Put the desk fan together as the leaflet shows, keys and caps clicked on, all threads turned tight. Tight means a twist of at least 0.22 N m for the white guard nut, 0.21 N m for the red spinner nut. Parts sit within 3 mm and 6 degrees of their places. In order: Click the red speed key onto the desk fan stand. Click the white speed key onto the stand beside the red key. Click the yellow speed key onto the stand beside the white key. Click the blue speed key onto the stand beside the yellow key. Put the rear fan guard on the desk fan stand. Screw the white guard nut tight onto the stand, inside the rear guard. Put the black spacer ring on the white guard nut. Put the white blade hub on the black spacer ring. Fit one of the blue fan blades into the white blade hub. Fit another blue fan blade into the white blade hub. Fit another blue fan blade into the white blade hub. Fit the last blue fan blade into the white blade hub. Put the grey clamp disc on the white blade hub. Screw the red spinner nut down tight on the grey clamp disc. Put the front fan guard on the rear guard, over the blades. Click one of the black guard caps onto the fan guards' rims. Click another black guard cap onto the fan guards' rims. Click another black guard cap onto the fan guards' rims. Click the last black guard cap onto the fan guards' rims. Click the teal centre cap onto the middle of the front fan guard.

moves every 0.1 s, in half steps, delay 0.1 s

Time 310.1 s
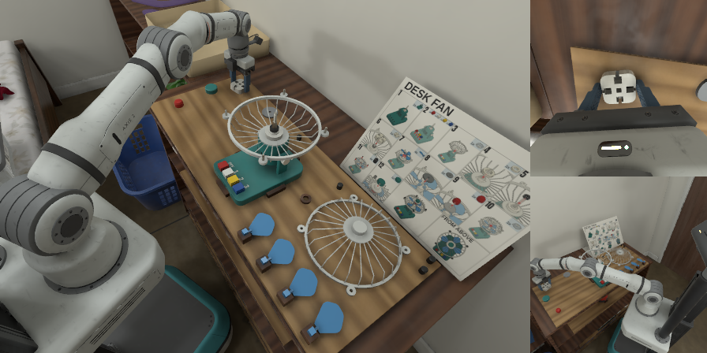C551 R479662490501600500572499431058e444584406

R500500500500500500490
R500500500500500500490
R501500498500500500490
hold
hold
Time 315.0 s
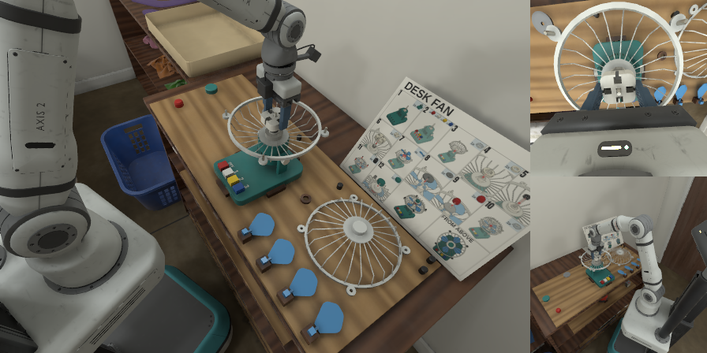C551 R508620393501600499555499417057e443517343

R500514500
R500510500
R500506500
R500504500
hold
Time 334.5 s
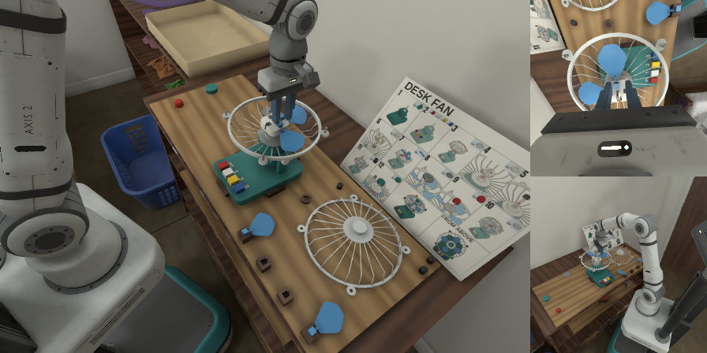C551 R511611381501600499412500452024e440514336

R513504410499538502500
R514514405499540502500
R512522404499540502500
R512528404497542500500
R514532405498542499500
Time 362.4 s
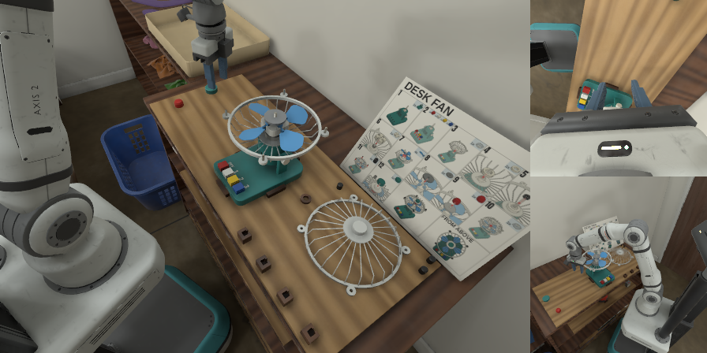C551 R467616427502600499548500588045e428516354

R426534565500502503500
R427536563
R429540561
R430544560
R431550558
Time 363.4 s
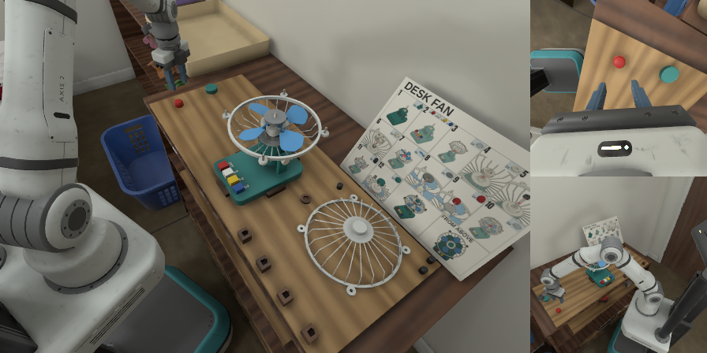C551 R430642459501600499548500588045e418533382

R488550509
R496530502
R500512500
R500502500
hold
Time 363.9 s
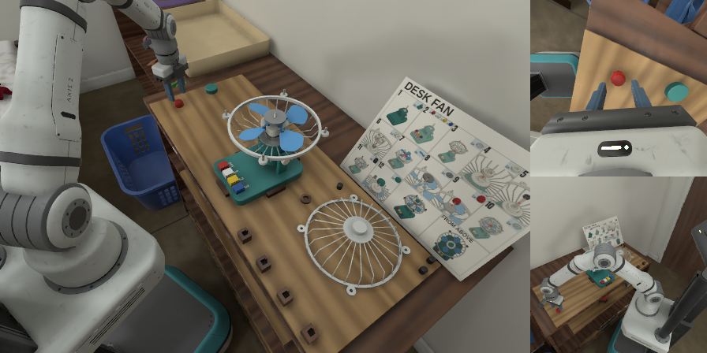C551 R427654462501600500548500588045e417539389

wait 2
R498514499
R498528499500496500500
R498534499
R500530500
R500524500
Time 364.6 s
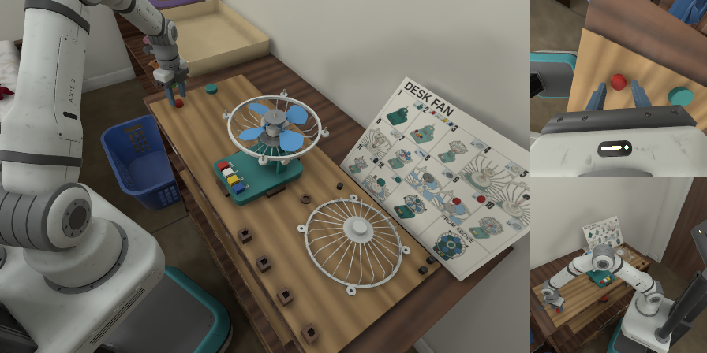C551 R426658462501600500547500588045e417541391

R500516500
R500508500
hold
hold
R500498500500500500460
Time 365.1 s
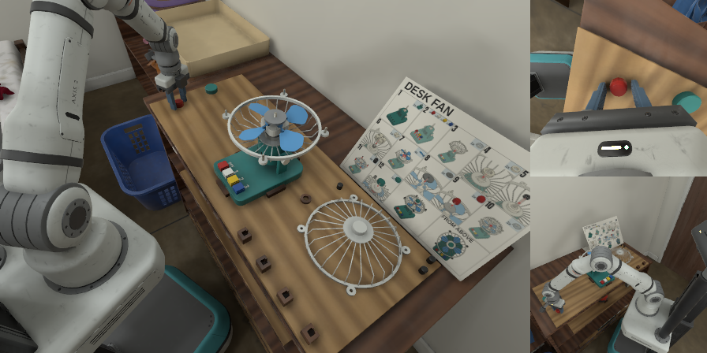C551 R426663462501600500547500588045e417543392

R500498500500500500460
R500500500500500500460
R500500500500500500460
R500500500500500500467
hold
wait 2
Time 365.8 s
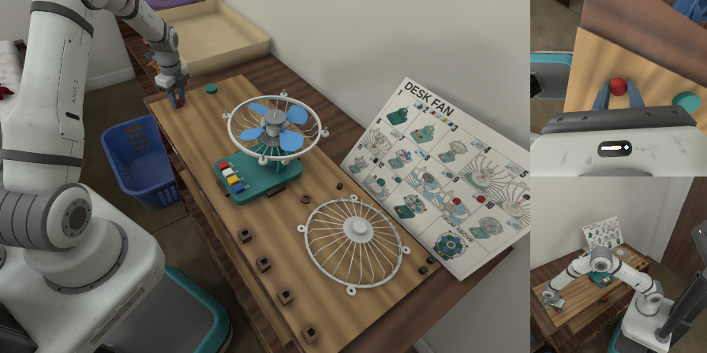C551 R426662462501600500547500588031e417543392

R502468497
R508436493
R522416481
R536414469
R547420458
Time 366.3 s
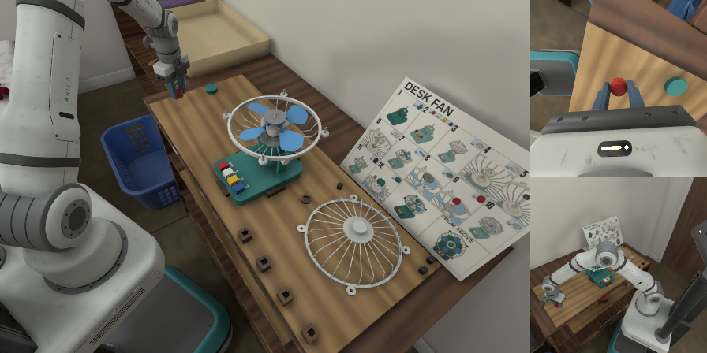C551 R430649459501600500547499588031e418537386

R556426449
R565436444
R569442442
R570448440
R573452437
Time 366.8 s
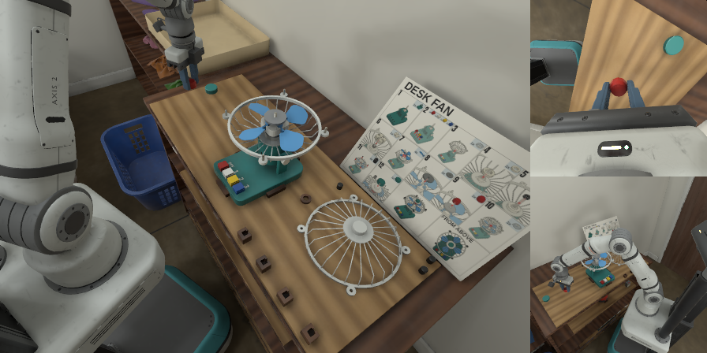C551 R449629443500600500547500588031e424522367

R574458435498498499500
R574460435
R575462437
R577464435
R578468433
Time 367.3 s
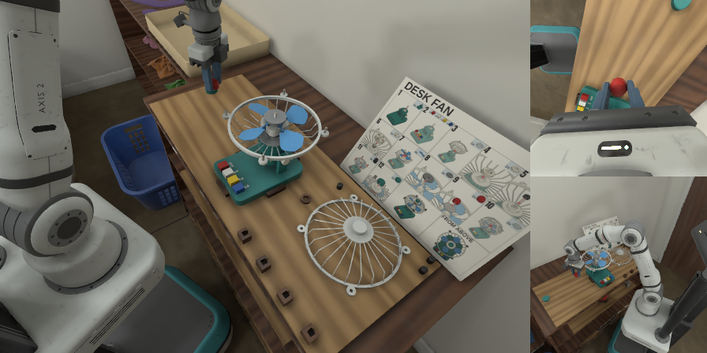C551 R467619427501600500546500589031e428517356

R578470433
R578472433500498500500
R578474433
R579476432
R578476433
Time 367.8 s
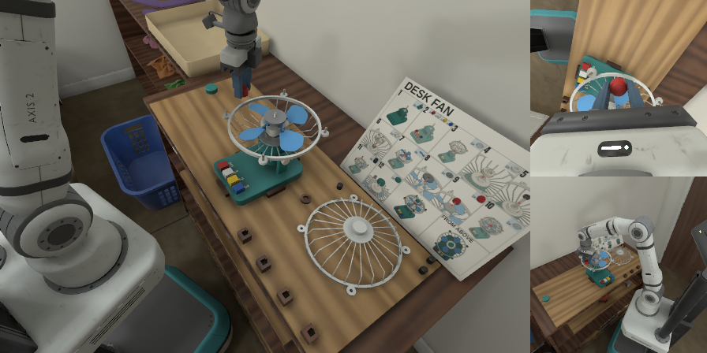C551 R491611407500600500545500589031e434514344

R573480437
R565486444
R553492457
R539498469
R520510483
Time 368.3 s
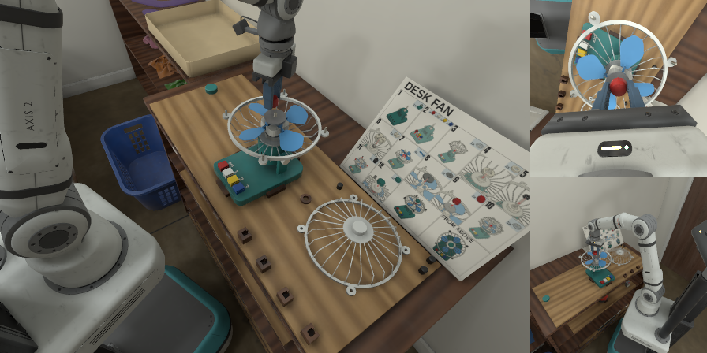C551 R506607394500600500545500589031e438514340

R505522494
R500518500
hold
hold
hold
R500502500
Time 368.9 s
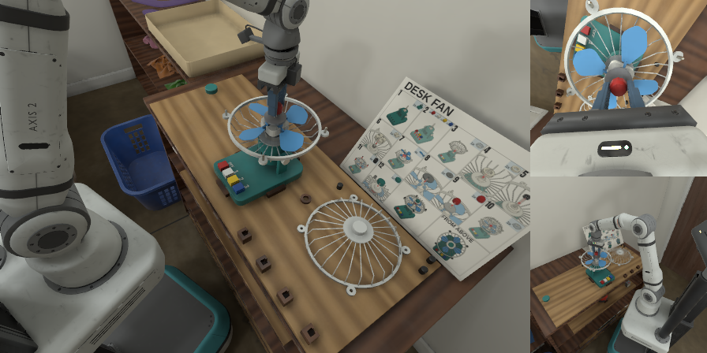C551 R508611392500600499545500589031e440515340

R500506500
R500510500
R500512500
R500512500
R498510499
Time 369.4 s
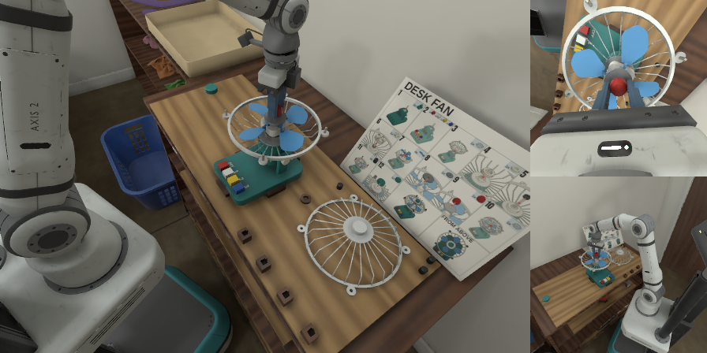C551 R508613392500600499545500589031e441515341

R498506499
hold
hold
R500502500500544500500
R500502500500590500500
R500502500500608500500
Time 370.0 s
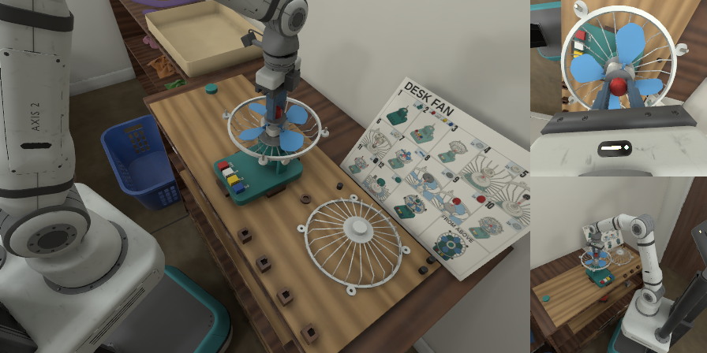C551 R507614392500600499571500570031e441515341

R500502500500608500500
R500502500500608500500
R500502500498610499500
R500502500498610499500
R500502500500608500500
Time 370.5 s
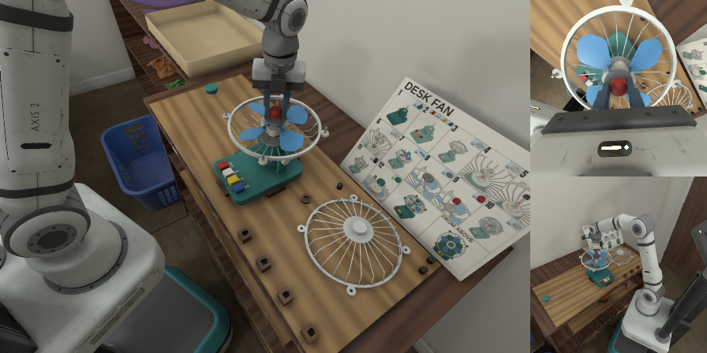C551 R507614392500600499597499476031e441515341

R500502500500608500500
R500502500498610499500
R500502500498610499500
R500502500500608500500
R501502498498608499500
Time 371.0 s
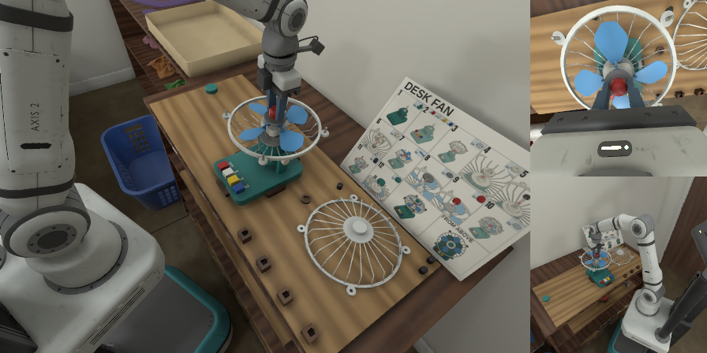C551 R507614392500600500540500408031e441515341

R501502498498610499500
R501502498500610500500
R501502498500608500500
R501502498498608499500
R501502498500608500500
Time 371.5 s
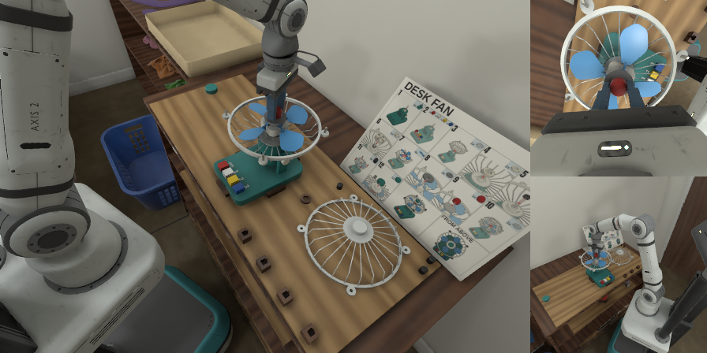C551 R507614392501600500443500418031e441515341

R501502498500610500500
R501502498499610502500
R501502498500608500500
R501502498500608500500
R501502498499610502500
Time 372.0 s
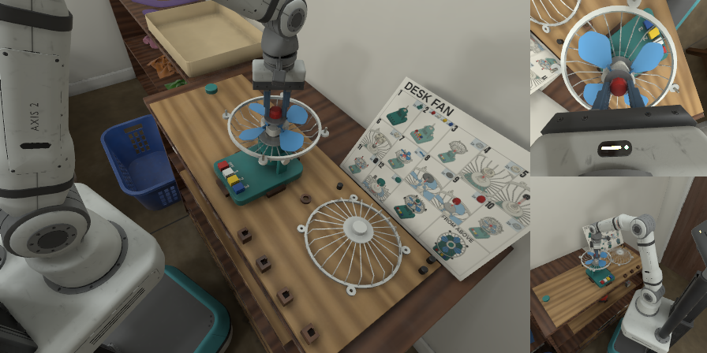C551 R507614392501600500400501506031e441515341

R501502498499602502500
R500502500500564500500
hold
hold
hold
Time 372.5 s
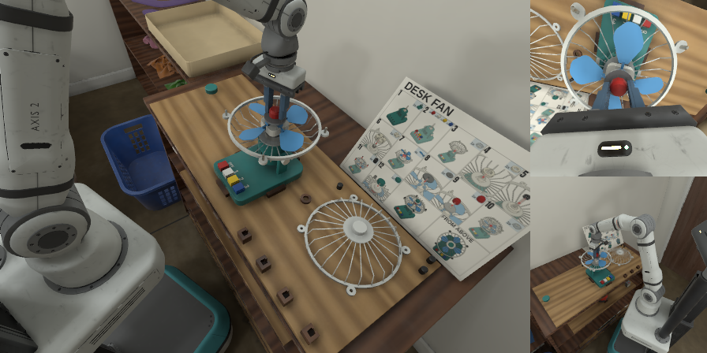C551 R507614392501600499420501560031e441515341

R500502500500502500513
hold
hold
hold
R500498500500474500500
R500498500500430500500
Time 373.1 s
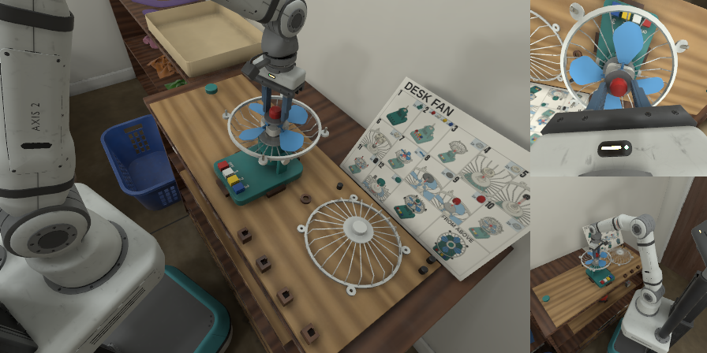C551 R507614392501600499421501561044e441515341

R500500500500402500500
R500500500500394500500
R501500498499392502500
R501498498499392502500
R500498500500392500500
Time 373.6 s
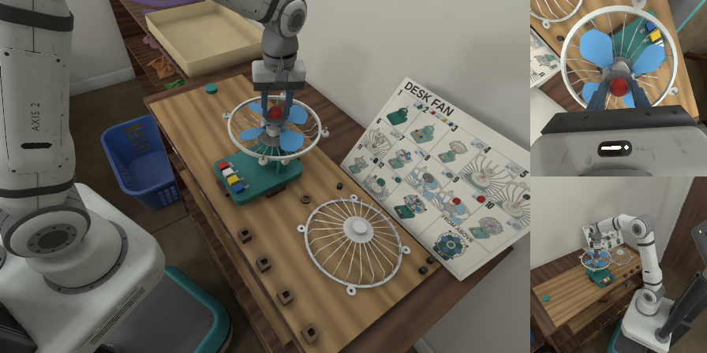C551 R508614392501600499402501480044e441516341

R498500499502392501500
R498500499500392500500
R500500500500392500500
R500498500500392500500
R500500500500392500500
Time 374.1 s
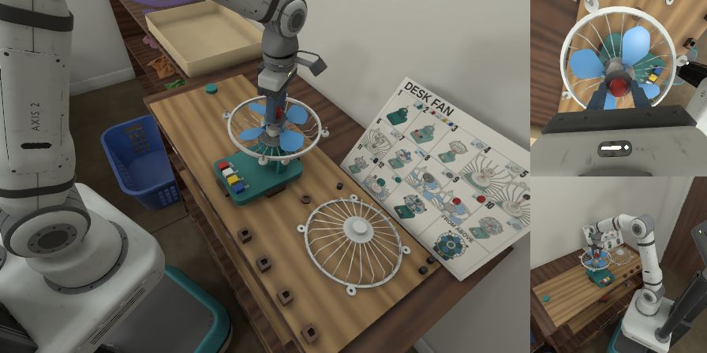C551 R507614392501600499476500403044e441515341

R500500500500392500500
R500500500499392502500
R500498500499392502500
R500500500500392500500
R500500500500390500500
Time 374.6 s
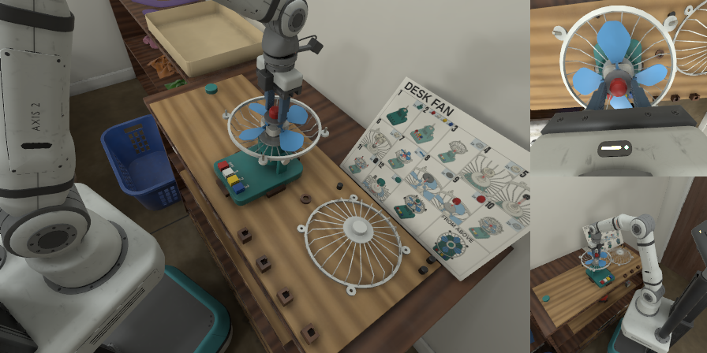C551 R508614392500600499571499429044e441515341

R500500500500390500500
R500500500500392500500
R500498500500392500500
R500498500500392500500
R500500500500392500500
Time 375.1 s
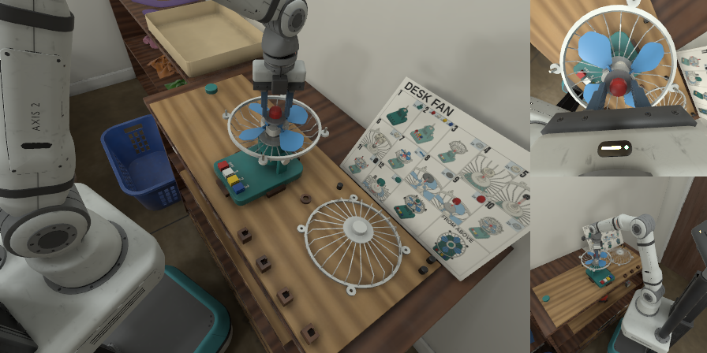C551 R508614392501600499599499515044e441515341

R500500500500392500500
R498498499500392500500
R500498500500392500500
R500500500500392500500
R500500500500392500500
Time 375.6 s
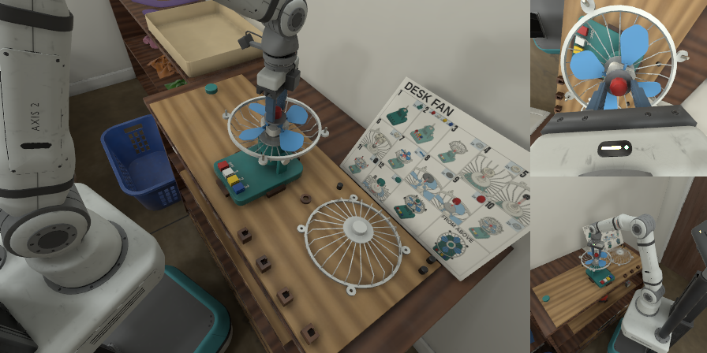C551 R507614392501600499539500592044e441515341

R500500500500392500500
R500500500500416500500
R500500500500460500500
hold
hold
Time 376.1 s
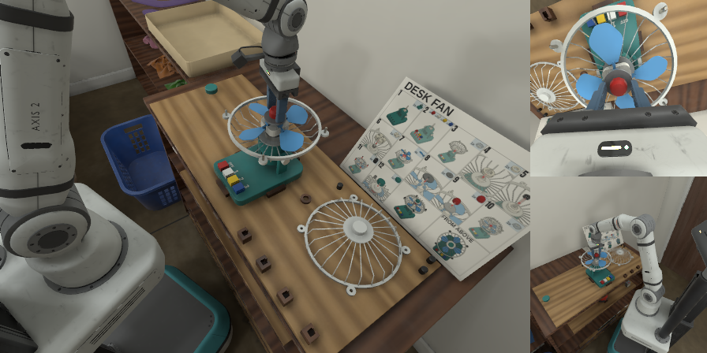C551 R508614392501600499461501592044e441515341

R500500500500500500494
hold
hold
R500498500500500500494
hold
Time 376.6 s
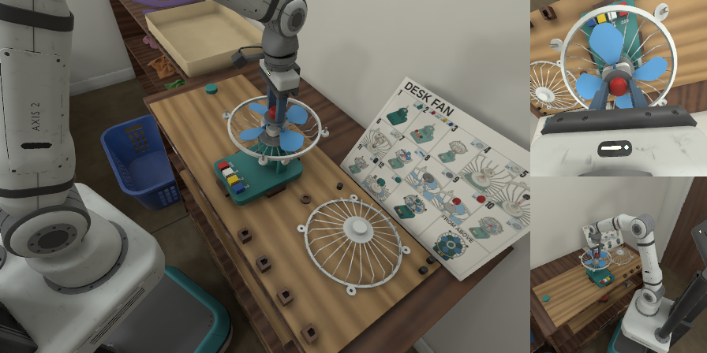C551 R508614392501600499461501592038e441515341

R500500500500500500494
hold
hold
R500500500500526500500
R500500500500570500500
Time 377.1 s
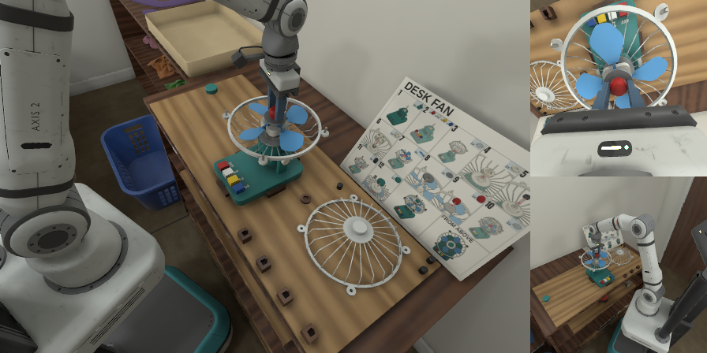C551 R508614392501600499468501595031e441515341

R500500500500598500500
R500500500500606500500
R500500500500608500500
R500500500500608500500
R500500500500608500500
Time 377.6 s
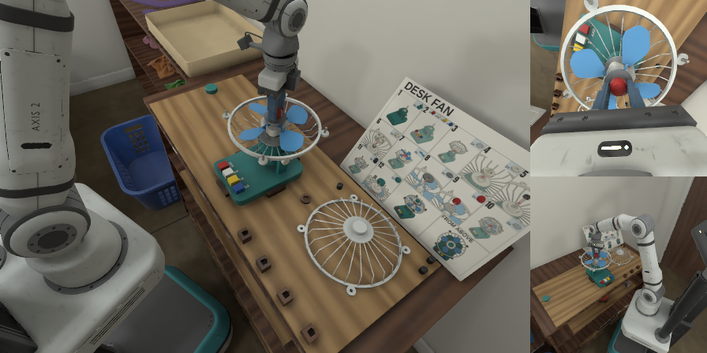C551 R508614392500600499561500579031e441516341

R500500500500608500500
R500500500500610500500
R500500500500610500500
R500500500500608500500
R500500500498608499500
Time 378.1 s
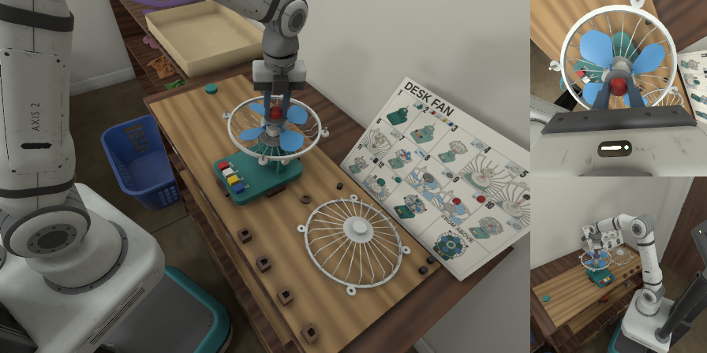C551 R507614392500600499600500499031e441515341

R500500500498608499500
R500500500500608500500
R502500501500608500500
R502500501498608499500
R502500501498608499500
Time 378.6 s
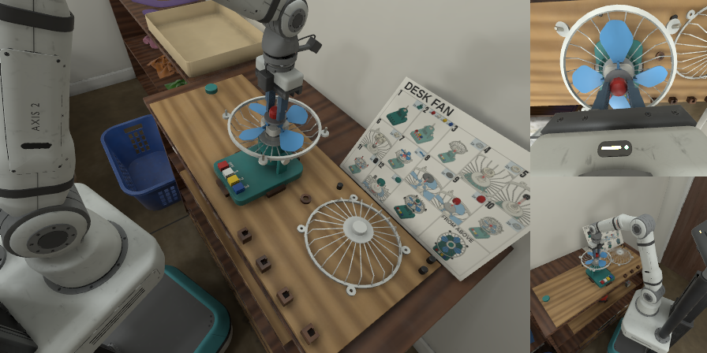C551 R507614392500600499551499414031e441516341

R503500500498610499500
R501500498498610499500
R501500498498608499500
R501500498498608499500
R501500498498608499500
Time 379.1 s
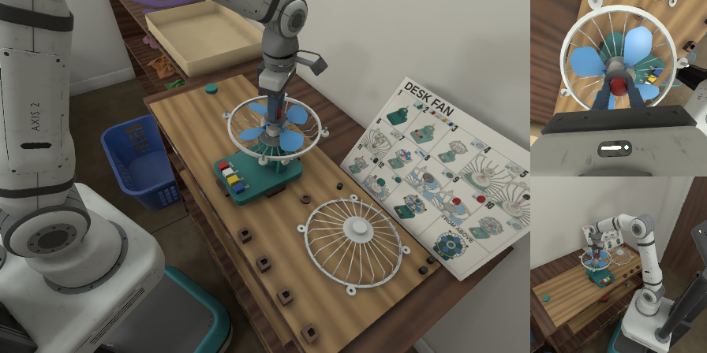C551 R507614392501600500443500418031e441515341

R501500498500608500500
R501500498500608500500
R501500498500608500500
R501500498500608500500
R501500498500610500500
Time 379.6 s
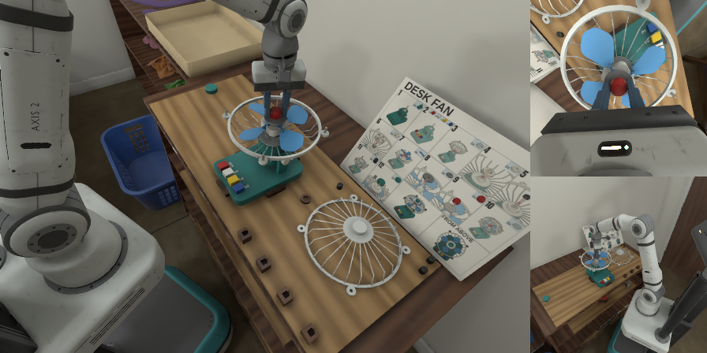C551 R507614392501600500400501495031e441515341

R501500498500610500500
R501500498499584502500
R501500498499540502500
R501500498500510500500
hold
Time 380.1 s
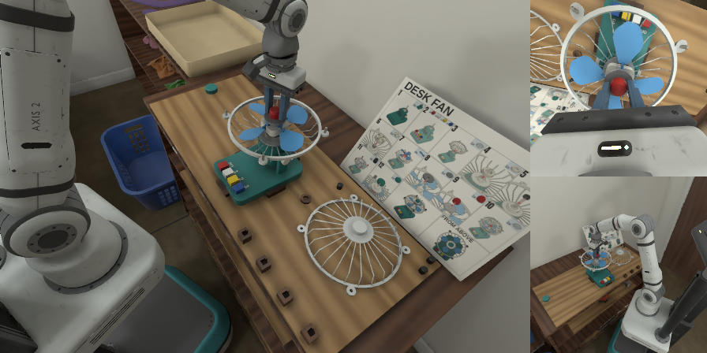C551 R507614392501600499421501561031e441516341

hold
R500500500500498500513
hold
hold
hold
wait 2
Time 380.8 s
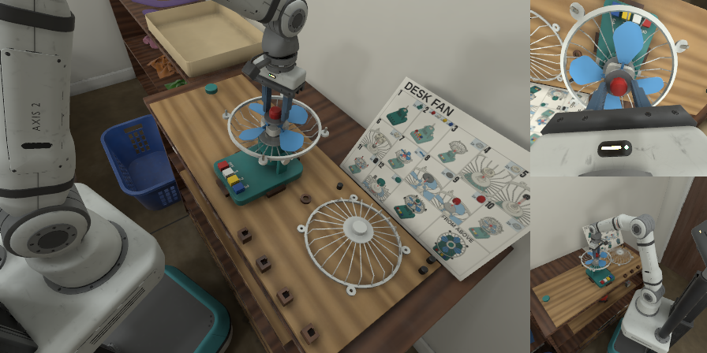C551 R508614392501600499420501560044e441516341

R498500499500476500500
R498500499500432500500
R500498500500402500500
R500498500500392500500
R500500500500392500500
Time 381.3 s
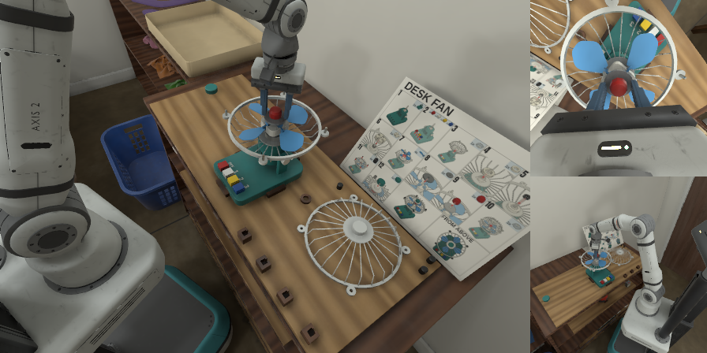C551 R507614392501600499401501511044e441515341

R500500500500392500500
R500500500500392500500
R500500500500392500500
R500500500499392502500
R501500498499392502500
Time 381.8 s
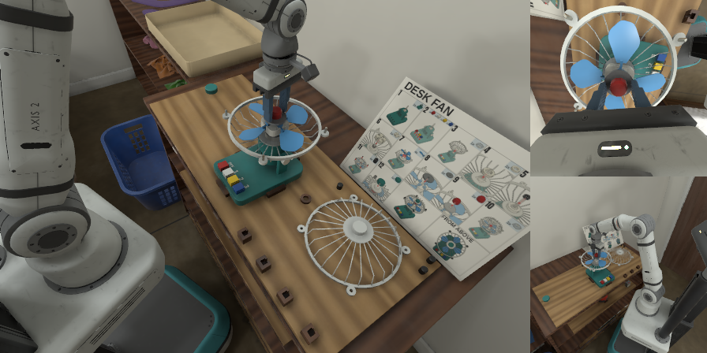C551 R507614392501600499448500415044e441516341

R500500500500392500500
R500498500502392501500
R500498500500392500500
R501500498500392500500
R498500499500392500500
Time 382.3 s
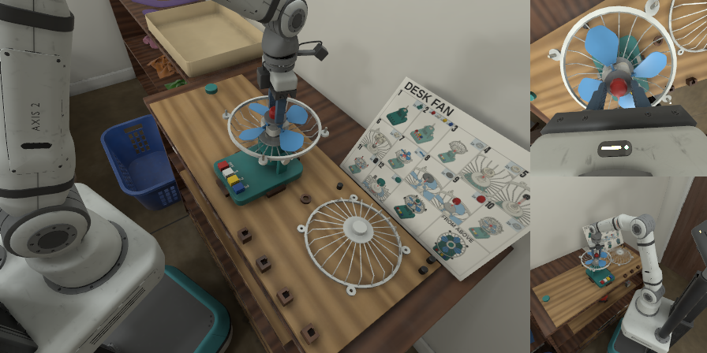C551 R508614392501600499537499407044e441515341

R500500500500392500500
R500500500500390500500
R500500500500392500500
R500498500500392500500
R500498500500392500500
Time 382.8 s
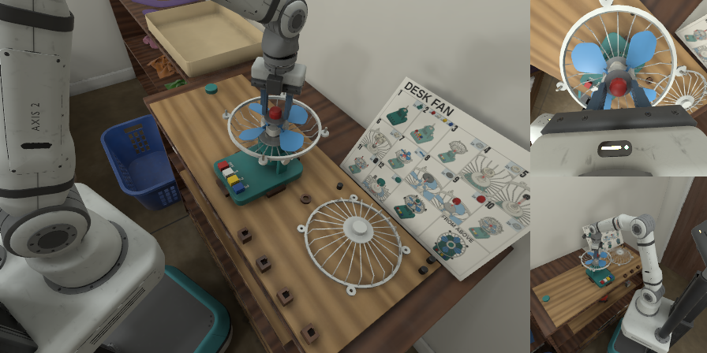C551 R507614392501600500600499494044e441515341

R500500500500392500500
R500500500500392500500
R500500500500392500500
R500500500500392500500
R500500500500392500500
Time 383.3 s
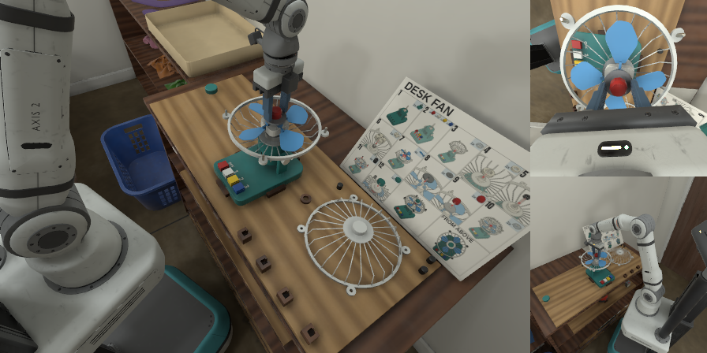C551 R508614392500600499557500582044e441516341

R500498500500392500500
R498498499500392500500
R498500499500390500500
R500500500500416500500
R500500500500460500500
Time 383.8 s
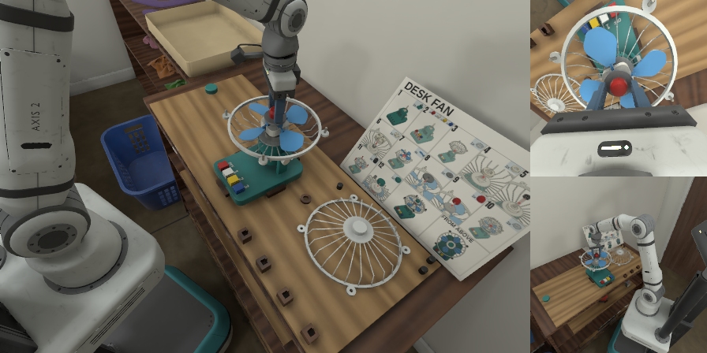C551 R507614392501600499465501594044e441516341

hold
hold
R500500500500502500494
hold
hold
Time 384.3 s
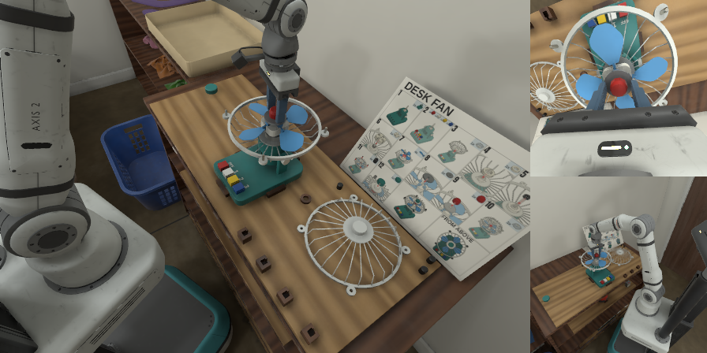C551 R507614392501600499462501592041e441516341

R500498500500500500494
hold
R500500500500500500494
hold
hold
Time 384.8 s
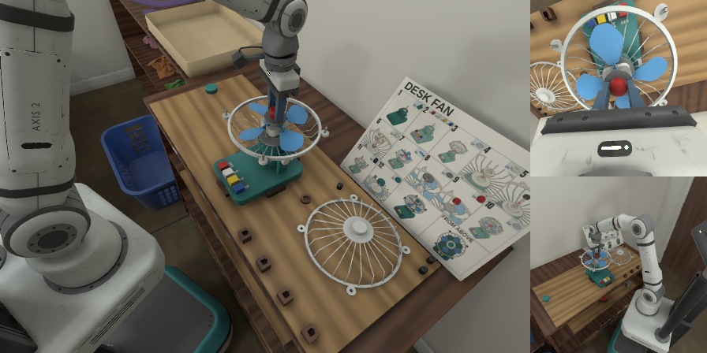C551 R507614392501600499462501592031e441516341

R500500500500524500500
R500500500500568500494
R500500500500598500500
R500500500501606498500
R500500500501608498500
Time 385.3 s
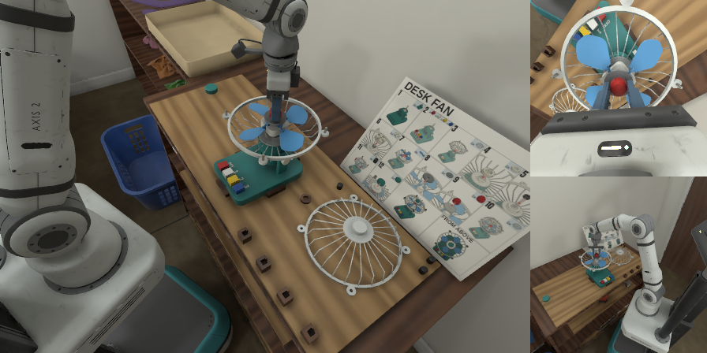C551 R507614392501600499524501597030e441515341

R500500500500608500500
R500500500500608500500
R500500500500608500500
R500500500500608500500
R500500500500610500500
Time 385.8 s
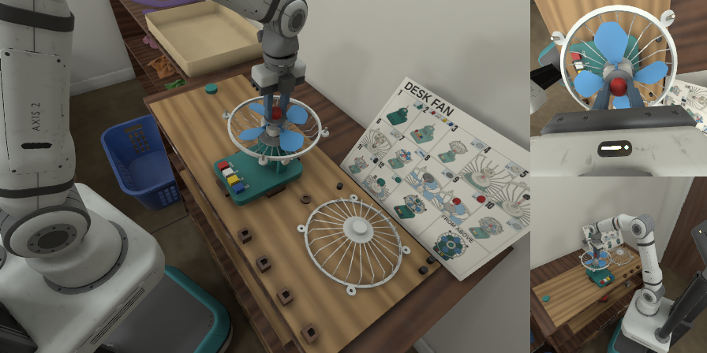C551 R507614392500600499592500539030e441516341

R500500500500610500500
R500500500500608500500
R500500500498608499500
R500500500498608499500
R500500500500608500500
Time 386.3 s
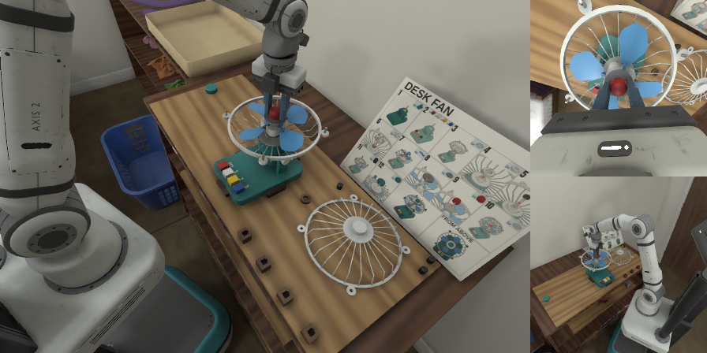C551 R507614392500600499581499441030e441516341

R500500500500608500500
R500500500498608499500
R500500500498608499500
R501500498498608499500
R501500498498608499500
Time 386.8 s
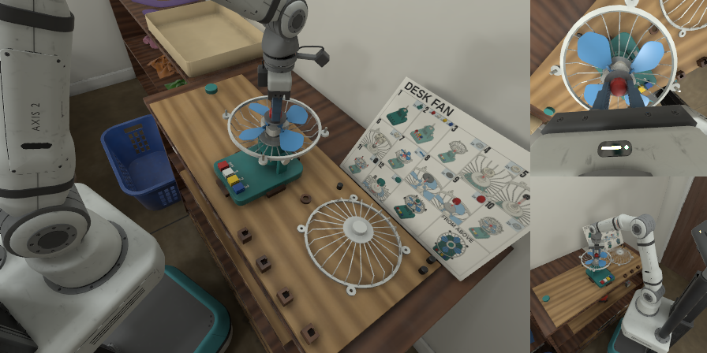C551 R507614392500600500492500400030e441516341

R501500498498608499500
R501500498498608499500
R501500498500608500500
R500500500500610500500
R500500500500610500500
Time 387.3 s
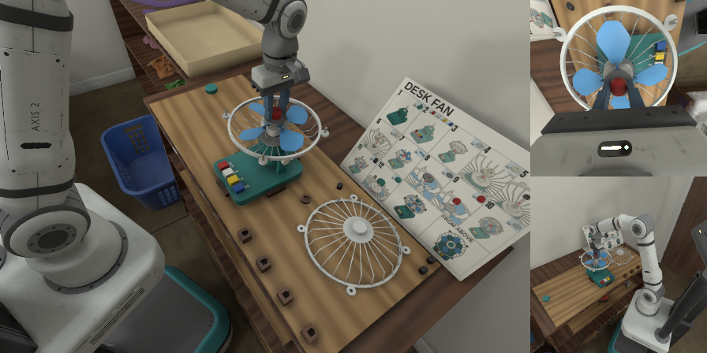C551 R507614392501600500410501455030e441515341

R500500500499608502500
R500500500500608500500
R500500500500608500500
R500500500500584500500
R500500500500540500500
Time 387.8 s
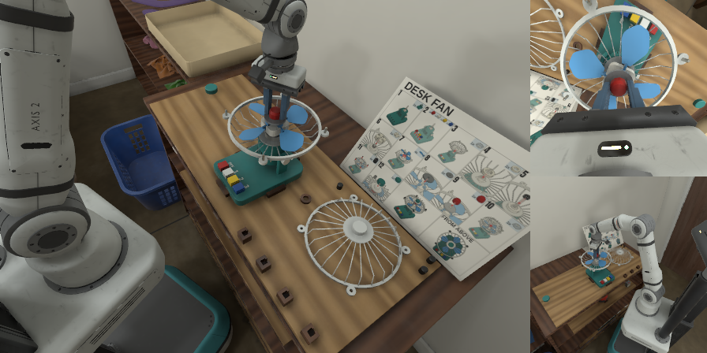C551 R507615392501600499414501552030e441515341

hold
hold
R500500500500500500513
hold
hold
hold
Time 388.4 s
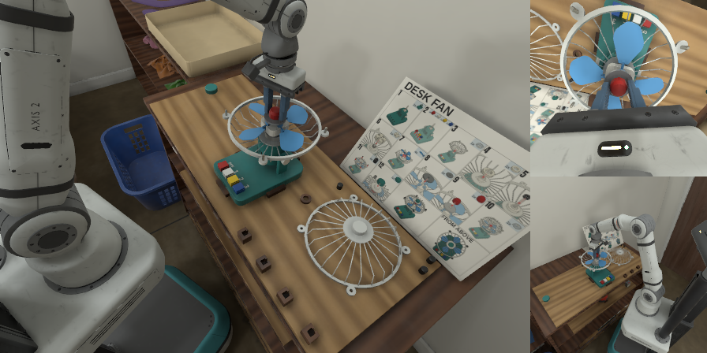C551 R507615392501600499420501560042e441515341

R500500500500492500500
R500500500500454500500
R500500500500414500500
R500500500500396500500
R501500498500392500500
